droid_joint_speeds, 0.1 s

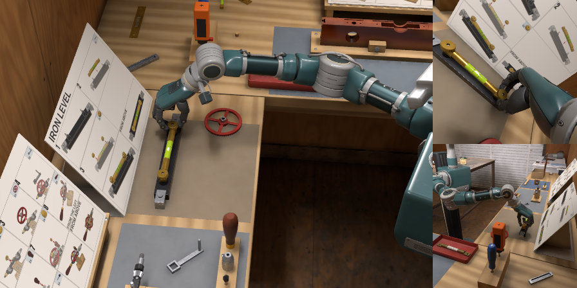R joints 86 18 -70 54 73 -66 3, 747 -26 59, 1 0 -100, 86 51 0, 22, tips 16 27 125, 24 65 126, 6 63 126, -10 40 66, -21 39 59. Torso joints 563. Base. Camera 29 1102 1426, 31 -60 -74, -89 -45 -1

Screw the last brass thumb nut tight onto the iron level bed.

[0.17, -0.10, -0.39, 0.26, -0.80, -0.36, 1.97, 0.95, 0.018, 0.104, -0.041, -0.009, -0.050, -0.014, 0.000, -0.056, -0.022, 0.000, 0.000, -0.020, 0.000, -0.010, -0.010, 0.001, 0.000, 0.000, 0.00]
